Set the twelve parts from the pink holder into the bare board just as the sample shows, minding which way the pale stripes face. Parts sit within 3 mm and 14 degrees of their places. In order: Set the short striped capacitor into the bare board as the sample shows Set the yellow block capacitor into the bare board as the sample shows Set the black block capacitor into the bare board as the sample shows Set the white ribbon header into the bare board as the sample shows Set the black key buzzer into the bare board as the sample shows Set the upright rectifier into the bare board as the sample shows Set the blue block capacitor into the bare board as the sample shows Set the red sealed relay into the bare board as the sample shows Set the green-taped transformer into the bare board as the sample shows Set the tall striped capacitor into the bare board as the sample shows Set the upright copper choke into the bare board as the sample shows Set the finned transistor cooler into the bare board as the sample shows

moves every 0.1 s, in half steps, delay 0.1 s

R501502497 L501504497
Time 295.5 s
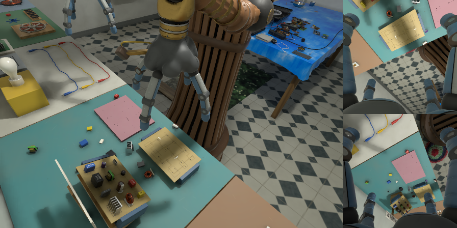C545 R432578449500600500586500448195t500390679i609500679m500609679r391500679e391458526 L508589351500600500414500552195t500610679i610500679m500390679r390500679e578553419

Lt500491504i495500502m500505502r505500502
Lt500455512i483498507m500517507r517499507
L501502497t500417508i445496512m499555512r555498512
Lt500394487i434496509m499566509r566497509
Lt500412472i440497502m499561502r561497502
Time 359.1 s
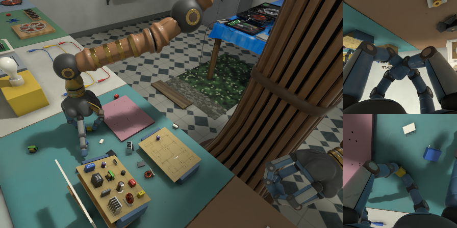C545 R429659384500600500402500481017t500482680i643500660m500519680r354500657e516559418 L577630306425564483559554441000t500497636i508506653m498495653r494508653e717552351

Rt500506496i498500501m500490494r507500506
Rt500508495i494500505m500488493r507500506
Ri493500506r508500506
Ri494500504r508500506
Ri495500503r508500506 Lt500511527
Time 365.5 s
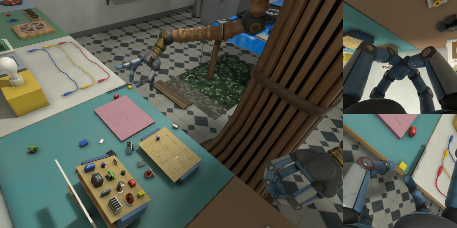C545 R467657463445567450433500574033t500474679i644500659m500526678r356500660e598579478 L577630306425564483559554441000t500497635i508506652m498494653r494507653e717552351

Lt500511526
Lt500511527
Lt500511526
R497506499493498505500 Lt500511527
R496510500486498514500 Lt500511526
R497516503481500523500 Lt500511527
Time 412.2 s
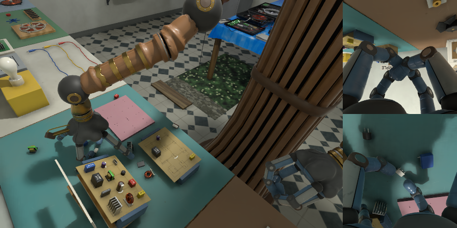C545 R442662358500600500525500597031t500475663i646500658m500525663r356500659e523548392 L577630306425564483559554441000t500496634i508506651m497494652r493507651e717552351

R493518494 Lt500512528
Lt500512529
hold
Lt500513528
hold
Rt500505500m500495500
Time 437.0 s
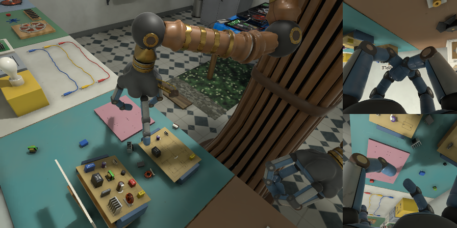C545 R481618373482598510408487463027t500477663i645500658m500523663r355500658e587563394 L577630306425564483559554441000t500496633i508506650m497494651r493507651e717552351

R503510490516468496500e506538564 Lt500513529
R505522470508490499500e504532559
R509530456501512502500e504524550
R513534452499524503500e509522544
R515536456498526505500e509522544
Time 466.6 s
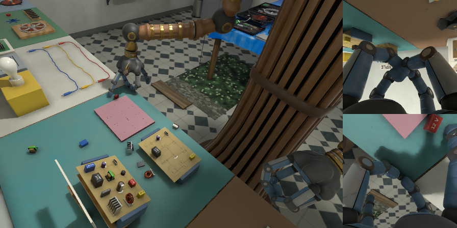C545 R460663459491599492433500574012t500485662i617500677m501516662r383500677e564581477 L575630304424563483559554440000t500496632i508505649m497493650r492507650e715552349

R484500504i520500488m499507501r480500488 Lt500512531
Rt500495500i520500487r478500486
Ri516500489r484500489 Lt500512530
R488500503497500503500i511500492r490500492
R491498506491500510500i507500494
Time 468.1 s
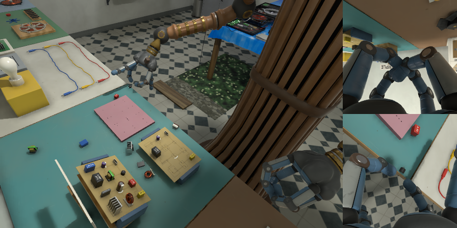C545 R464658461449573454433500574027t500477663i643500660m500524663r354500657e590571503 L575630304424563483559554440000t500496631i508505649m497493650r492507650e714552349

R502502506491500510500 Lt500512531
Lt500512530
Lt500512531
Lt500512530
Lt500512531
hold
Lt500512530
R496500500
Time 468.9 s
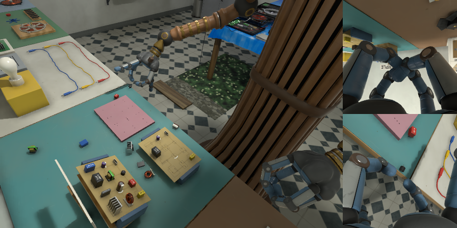C545 R465658462445567450433501574027t500477663i643500660m500524663r354500657e593569505 L575630304424563483559554440000t500496632i508505649m497493650r492507650e714552349

hold
R496502500 Lt500513530
hold
Lt500513530
R497502499499500503500
R497506499491498510500 Lt500513530
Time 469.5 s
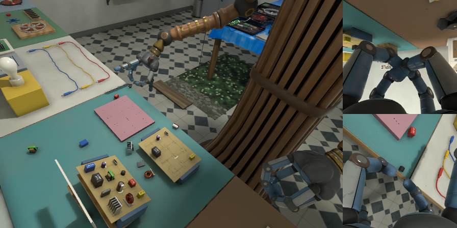C545 R465658462445567450433501574027t500477663i643500660m500524663r354500657e593569505 L575630304424563483559554440000t500495632i508505649m497493650r492507650e714552349

R496510501483496517500
R496514506479498523500
R495514504477498524500
R494512500476498527500
R492512501473498530500
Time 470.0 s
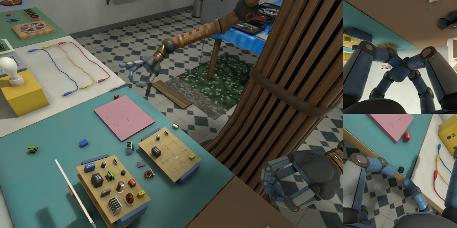C545 R464659462436546438431501572027t500477663i643500660m500524663r354500657e593572498 L575630305424563483559554440000t500496631i508505649m497493650r492507650e714552349

R493512503473498530500
R491514504473498530500e453522452
R491514504478498526500e447514469
R490512502487498516500
R490512502493498509500
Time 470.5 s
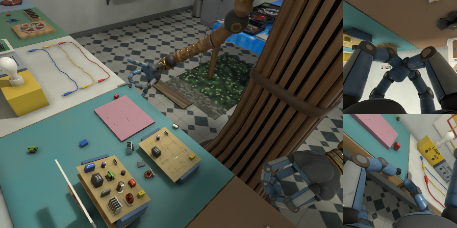C545 R463660462429512431430500571027t500477663i643500660m500524663r354500657e579580480 L574630304424563483559554440000t500496631i508505649m497493650r492507650e714552349

R491512504494498507500 Lt500512530
R491512504494500507500
R491514499494500507500e477500502
R485516489495500504500e478500500
R478516483497500503500e485498506 Lt500513530
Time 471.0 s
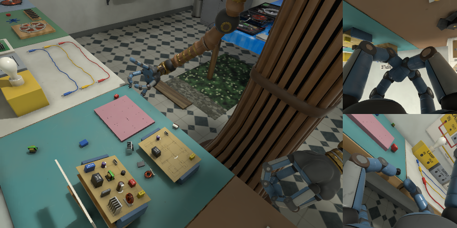C545 R462661462429502430430499571027t500477663i643500660m500524663r354500657e568581478 L575630304424563483559554440000t500496632i508505649m497493650r492507650e714552349

R481514490e496500506
Re509502501 Lt500513531
hold
hold
R494512500
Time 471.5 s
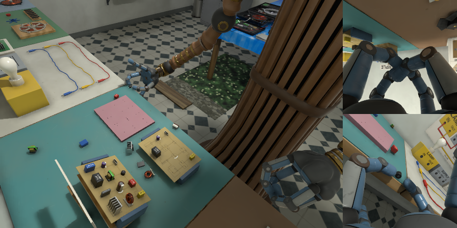C545 R460661459429501430430499571027t500477663i643500660m500524663r354500657e564580479 L575630304424563483559554440000t500495632i508505649m497493650r492507650e714552349

hold
Rt500505500i503500497m500495499 Lt500513531
hold
Rt500505500m500495500
Rt500505500m500495500
Rt500505500m500495500
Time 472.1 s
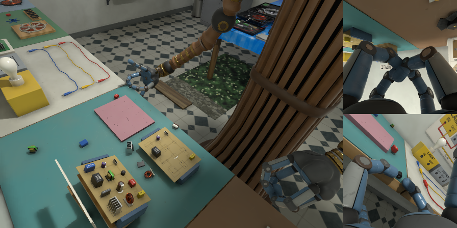C545 R460662459429501430430499571018t500482663i642500661m500519663r354500657e564580479 L575630304424563483559554440000t500496631i508505649m497493650r492507649e714552349

Rt500505500m500495500
Rt500505500m500495500
Rt500505500m500495500
Rt500501499m500497498
Rt500502496i501500499m500494494r504500504
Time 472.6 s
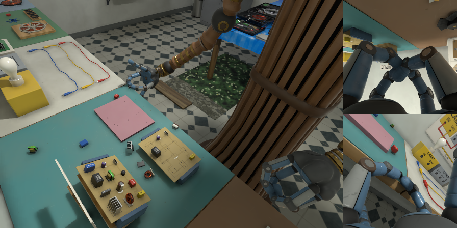C545 R460662459429501430430499571006t500488664i642500661m500514665r354500657e564580479 L575630304424563483559554440000t500496631i508505649m497493650r492507649e714552349

Rt500504495i497500503m499491492r507500506
Ri493500505r508500506
Rt500506496i492500506r508500506
Ri492500506r508500506
Ri492500505r508500505
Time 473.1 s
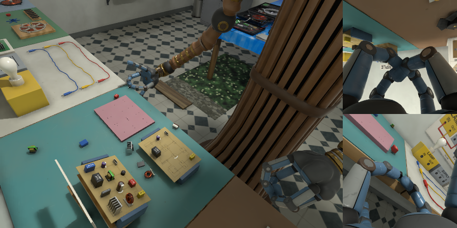C545 R460662459429501430430499571007t500487663i635500666m501514663r363500664e564580479 L575630304424563483559554440000t500496632i508505649m497493650r492507650e714552349

Ri494500504r508500505
Rr508500505
Ri496500502r508500505
Rt500506495i497500502r509500505
R494512502i497500502
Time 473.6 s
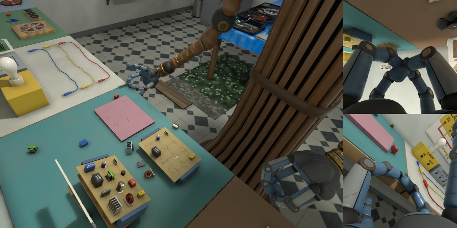C545 R460662459429501430430499571007t500487663i627500672m501514663r375500673e564580479 L575630304424563483559554440000t500496631i508505649m497493650r492507649e714552349

Ri497500501r505500502 Lt500512531
Ri499500500r504500502
Ri499500500r503500501
Ri496500502
R494510502
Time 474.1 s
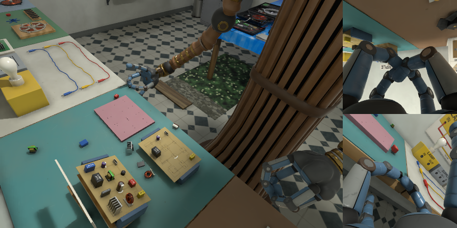C545 R460662459429501430430499571007t500487663i623500674m501514663r384500677e564580479 L575630304424563483559554440000t500496631i508505649m497493650r492507649e714552349

R494504502
R494496502
R496496501499500498500
R496502501501502497500
R494502500
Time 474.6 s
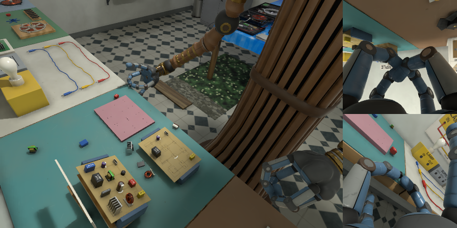C545 R461660459429502430430500571007t500487663i619500676m501514663r384500677e567581476 L575630304424563483559554440000t500496631i508505649m497493650r492507649e714552349

R489500500502502499500
R490500502501502497500
R491498506502502499500
R493500505502502499500 Lt500513531
R496500500501502497500e546498514
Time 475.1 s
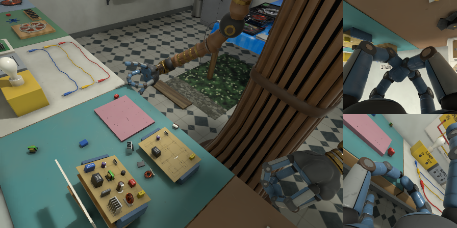C545 R460657459427504432432499573007t500487663i619500676m501514663r384500677e572582471 L575630304424563483559554440000t500495632i508505649m497493650r492507649e714552349

R499496496503502497500e557496519
R502490493509502490500e583488532
R502486489515500483500
R502484484518500480500
R502482482522500474500 Lt500512531
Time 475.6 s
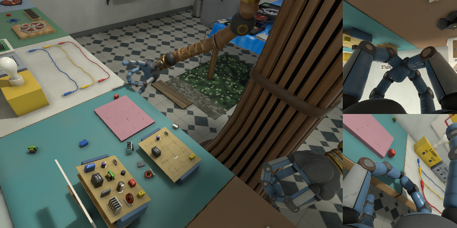C545 R461654457427517434433500574007t500488663i619500676m501514663r384500677e585581475 L575630304424563483559554440000t500496631i508505649m497493650r492507649e714552349

R501478480526500468500
R501478480528500472500
R500480483525500477500
R498484484522500479500
R497484482520498479500e521468565
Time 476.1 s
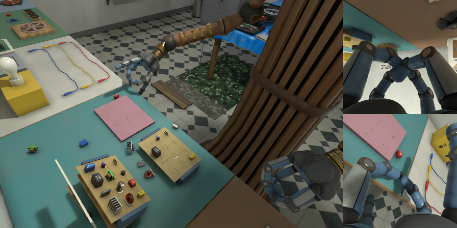C545 R462649452436550442433499574007t500488663i619500676m500514663r384500677e598573494 L575630304424563483559554440000t500496631i508505649m497493650r492507649e714552349

R497486482521498481500e519476542
R498486479523498482500
R502486471528494478500
R504488466533492474500
R504488460537488473500
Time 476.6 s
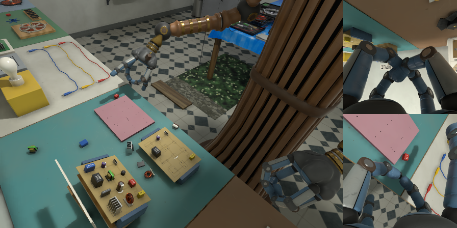C545 R464645446450573454429495570006t500488663i619500676m500514663r384500677e595572497 L575630304424563483559554440000t500496631i508505649m497493650r492507649e714552349

R505490457538486472500
R506492455540482471500 Lt500513531
R508492450540478471500
R512494442538476470500
R516496436537474468500
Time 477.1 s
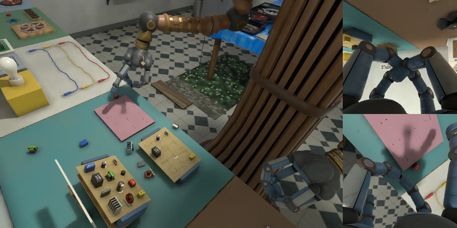C545 R468642434476595479417491555006t500488663i619500676m500514663r384500677e579579484 L575630304424563483559554440000t500495632i508505649m497493650r492507649e714552349

R530498422531470471500
R545498405527468475500
R556500401517470483500
R566504399505474491500e508498536
R571506401499476496500 Lt500512531
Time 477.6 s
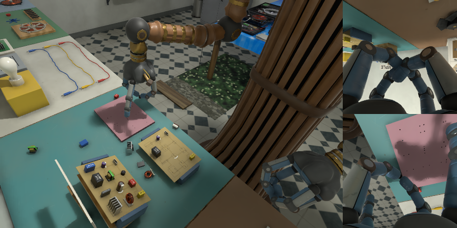C545 R481640411498600498405499530006t500488663i619500676m500514663r384500677e567583461 L575630304424563483559554440000t500496631i508505649m497493650r492507649e715552349

R570506404496476500500
R569508402495476498500
R569512402495476498500
R567516403496478500500
R566522405496478500500
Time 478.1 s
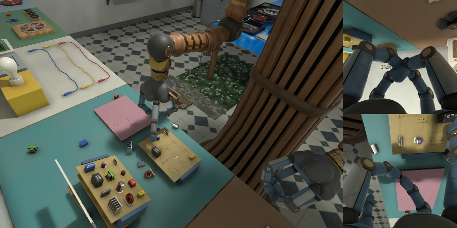C545 R502641384499600496400499508006t500488663i619500676m500514663r384500677e568583461 L575630304424563483559554440000t500496631i508505649m497493650r492507649e715552349

R559526415494480500500
R550528429496484500500
R533532453496488500500
R514538475
R501530491
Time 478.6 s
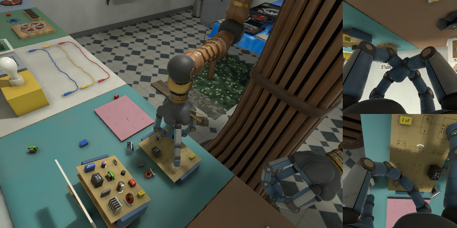C545 R516648366499600493400499493007t500488663i619500676m500514663r384500677e568583456 L575630304424563483559554440000t500496631i508505649m497493650r492507649e715552349

Lt500513531
hold
R496504500500498500500
hold
hold
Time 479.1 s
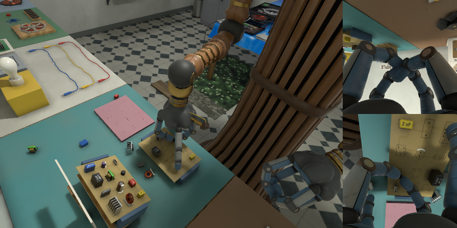C545 R517651365500600492400499492007t500488663i619500676m500514663r384500677e568583455 L575630304424563483559554440000t500495632i508505649m497493650r492507649e715552349

R498506501502510499500
R500506500503522497500
R499506498503518497500
Lt500512531
R496506500500502500500 Lt500512532
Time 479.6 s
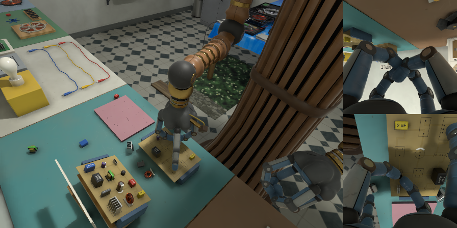C545 R517651365500600494400501503007t500488663i619500676m500514663r384500677e568583454 L575630304424563483559554440000t500496631i508505649m497493650r492507649e715552349

R496508500 Lt500512531
R496508500 Lt500512532
R496508500 Lt500512531
R496510500 Lt500512532
R496512500
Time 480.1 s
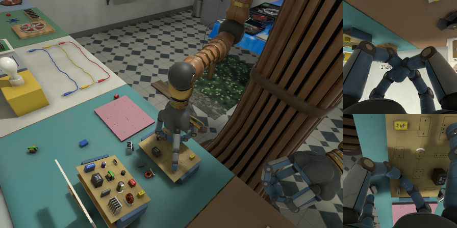C545 R517652365500600494400501503007t500488663i619500676m500514663r384500677e568583454 L575630304424563483559554440000t500496631i508505649m497493650r492507649e715552349

Lt500512531
hold
hold
Lt500513531
hold
R494506500 Lt500513531
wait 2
Rt500505496i499500500m501492494
Rt500502499m500496498
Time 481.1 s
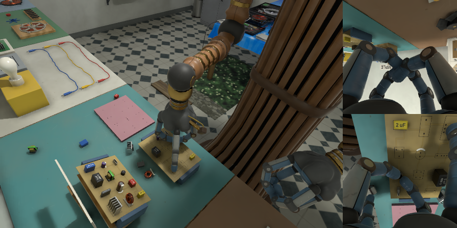C545 R517653365500600494400501503007t500488663i618500676m500514663r384500677e568583454 L575630304424563483559554440000t500496631i508505648m497493650r492507649e715552349

Rt500499500i501500500m500501500
Ri501500500
Rt500498500m500502500
Rt500494500i509500495m500505500r490500495
Rt500493500i515500491m500506500r480500489
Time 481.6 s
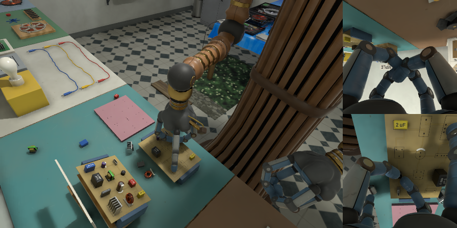C545 R517653365500600494400501503010t500486663i619500676m500515663r384500677e568583454 L575630304424563483559554440000t500496630i508505648m497493650r492507649e715552349

Ri520500487r480500488
Ri514500490m500502500r482500488
Ri511500491r488500491
Ri507500494r493500494
R496492500r497500497
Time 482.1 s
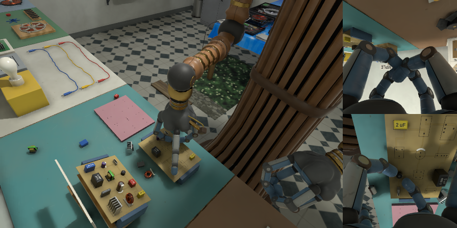C545 R517653365500600494400501503021t500480663i642500661m500520663r356500660e568583454 L575630304424563483559554440000t500496631i508505648m497493650r492507649e715552349

R496476500i503500498r497500497
R496470500
R496474500
R496484500i501500499r495500496
hold
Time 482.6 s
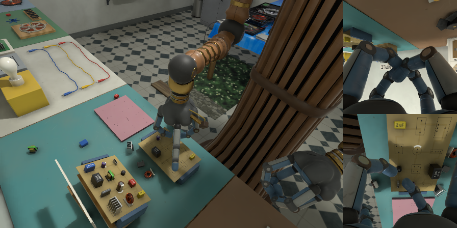C545 R517646365500600493400500503021t500480663i644500659m500520663r357500660e568583454 L575630304424563483559555440000t500496631i508505648m497493650r492507649e715552349

Rr497500497
hold
hold
R476498505505494502500
R449488511513486506500
R419486517522480506500
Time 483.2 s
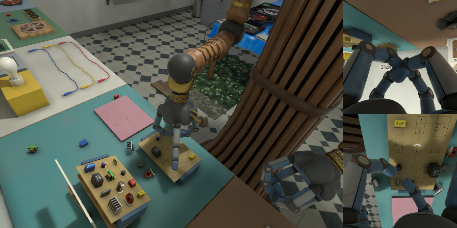C545 R515645365500600495400500501021t500480663i645500659m500520663r354500657e568583453 L575630304424563483559554440000t500496630i508505648m497493649r492507648e715552349

R397488521529474508500 Lt500512532
R385492524533470508500
R384498526535470508500
R392504525533474507500e487488449
R405508522530476505500
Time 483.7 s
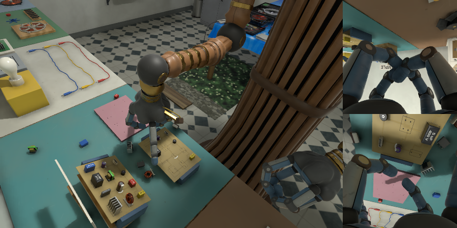C545 R489641372492598520403497475021t500480663i645500659m500520663r353500657e561580431 L575630304424563483559554440000t500496630i508505648m497493649r492507648e715552350

R431516516521482505500
R457528510512490504500
R478526504508496503500
hold
hold
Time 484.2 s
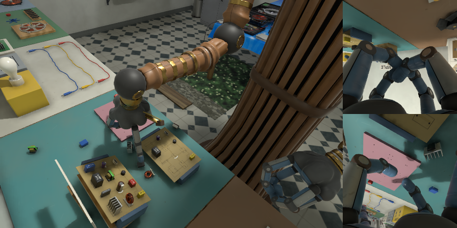C545 R473644377486593535408501462021t500480663i645500659m500520663r353500657e555576419 L575630304424563483559554440000t500496630i508505648m497493649r492507649e715552350

hold
Lt500513532
R496508500
hold
R496508500
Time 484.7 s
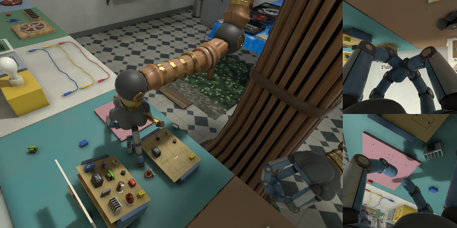C545 R473645377485593535408500462021t500480663i645500659m500520663r353500657e556576419 L575630304424563483559554440000t500495631i508505648m497493649r492507649e715552350

hold
hold
R496520500 Lr496491377
R496532501497502499500 Lt500512532
R496532501
R496524500500500500500
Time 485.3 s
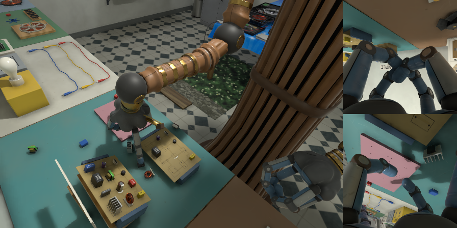C545 R473648377486593534407500462021t500480663i645500659m500520663r353500657e555576419 L575630304424563483559554440000t500496630i508505648m497493649r492507648e715552350

R495518498
R493514498
R476514505i499500501
R457512506
R450510509i498501501
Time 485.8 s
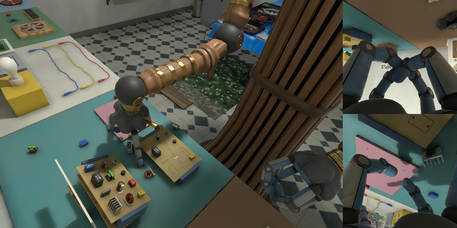C545 R471650377486593533408500462021t500480663i646499657m500520663r353500657e554576419 L575630304424563483559555440000t500496630i508505648m497493649r492507648e715552349

R447508512i498502501
R448508516i497502502
R452510519i496502503
R453510523i496502502 Lt500513532
R454510526i503502496
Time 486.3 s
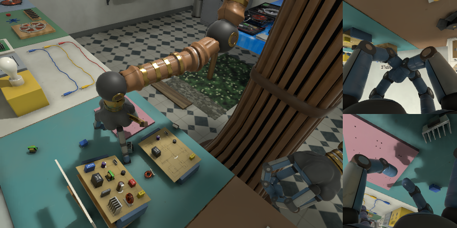C545 R459651380487594532408500462021t500480663i643500660m500520663r353500657e547573414 L575630304424563483559554440000t500496630i508505648m497493649r492507648e715552350

R456510530i505501494 Lt500513532
R457512534i505501494
R457510532i504500495
R459510531i498500500
R459510533i498500500
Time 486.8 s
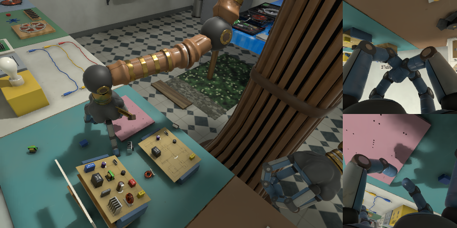C545 R448651388487594532408500462021t500480663i645501658m500520663r353500657e541571414 L575630304424563483559554440000t500495630i508505648m497493649r492507648e715552350

R459510533i499500499
R459510533i500500498 Lt500512533
R457510532i507501491
R457510532
R459510531i509500489
